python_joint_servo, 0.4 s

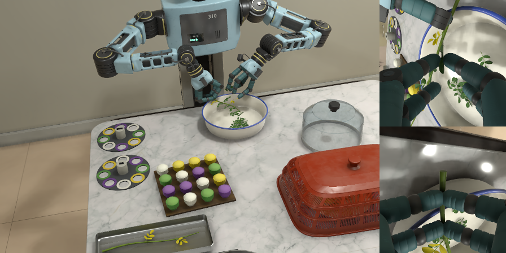R joints 77 45 -87 132 75 -67 -14, 349 -18 815, 10 41 -91, -21 90 38, 0, tips 19 -6 108, 19 6 108, -19 7 109, -19 -6 109. L joints 43 61 -48 133 84 -54 -4, 401 54 878, 22 -74 -64, -34 55 -76, 1, tips 20 8 131, 19 -10 131, -19 -10 131, -19 32 131. Torso joints 568. Base. Camera 1916 -266 1786, -82 7 -57, 15 98 -9
right.servo_j([1.350, 0.786, -1.510, 2.298, 1.315, -1.177, -0.242])
right.gripper.move(0.000)
right.move_thumb(0.019, -0.006, 0.108)
right.move_index(0.019, 0.006, 0.108)
right.move_middle(-0.019, 0.007, 0.109)
right.move_ring(-0.019, -0.006, 0.109)
left.servo_j([0.752, 1.068, -0.841, 2.320, 1.474, -0.937, -0.071])
left.gripper.move(0.001)
left.move_thumb(0.020, 0.008, 0.131)
left.move_index(0.019, -0.010, 0.131)
left.move_middle(-0.019, -0.010, 0.131)
left.move_ring(-0.019, 0.032, 0.131)
torso.move(0.568)
base.move(0.000, 0.000, 0.000)

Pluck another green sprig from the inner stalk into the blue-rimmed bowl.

right.servo_j([1.348, 0.784, -1.512, 2.297, 1.315, -1.177, -0.242])
right.move_thumb(0.019, 0.001, 0.103)
right.move_index(0.019, -0.004, 0.099)
right.move_middle(-0.019, -0.003, 0.102)
right.move_ring(-0.019, 0.003, 0.102)
left.servo_j([0.731, 0.954, -0.949, 2.138, 1.390, -0.963, -0.365])
left.gripper.move(0.000)
left.move_thumb(0.020, 0.004, 0.129)
left.move_index(0.019, -0.005, 0.130)
